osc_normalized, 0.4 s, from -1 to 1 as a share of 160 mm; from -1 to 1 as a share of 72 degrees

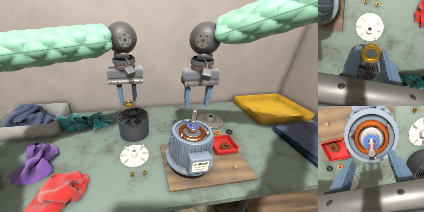R 544 -327 304, 0 0 -100, 22 98 0, 59. L 642 -107 303, 0 0 -100, 22 97 0, 33. Camera 145 -35 567, 81 -31 -50, -36 -93 0

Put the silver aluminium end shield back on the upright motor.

[0.295, -0.365, 0.071, 0.000, 0.000, 0.000, -0.38, -0.157, -0.357, 0.023, 0.000, 0.000, 0.000, 1.00]
